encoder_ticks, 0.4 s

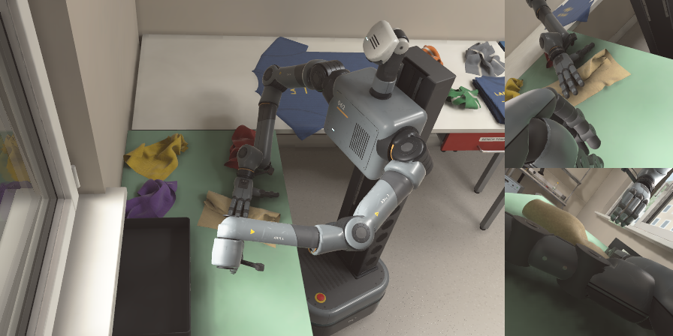R joints 6 60 -57 113 -7 -4 47, 446 -90 735, 27 34 -90, 57 70 43, 96, tips 124 1 32, 33 144 95, 6 153 101, -22 145 97. L joints 60 33 -35 60 91 -105 -91, 620 162 883, 3 3 -100, 58 82 4, 7, tips 17 -35 124, 25 -58 125, 6 -58 124, -14 -59 121. Torso joints 608. Base. Camera 1052 847 2133, -39 -58 -72, -87 48 8
2120,2736,1403,3336,1968,2002,2583,96,124,1,32,33,144,95,6,153,101,-22,145,97,2735,2419,1648,2731,3087,859,1007,7,17,-35,124,25,-58,125,6,-58,124,-14,-59,121,608,0,0,2048

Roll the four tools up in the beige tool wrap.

2149,2721,1382,3323,1977,1988,2584,96,124,1,32,33,140,100,6,152,102,-22,144,97,2737,2418,1647,2727,3087,859,1006,7,17,-34,124,25,-59,125,6,-58,125,-14,-58,121,608,0,0,2048
